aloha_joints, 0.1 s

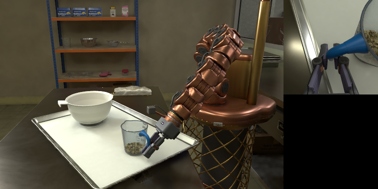R joints 6 12 -30 21 7 7 70, 719 106 43, 64 -30 -71, -45 -89 -3, 11. Torso joints 594. Camera 1277 602 488, -70 -65 -30, -68 73 -1
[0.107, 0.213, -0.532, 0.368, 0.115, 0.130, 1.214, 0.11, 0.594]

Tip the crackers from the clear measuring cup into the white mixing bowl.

[0.089, 0.205, -0.487, 0.373, 0.110, 0.132, 1.169, 0.00, 0.594]
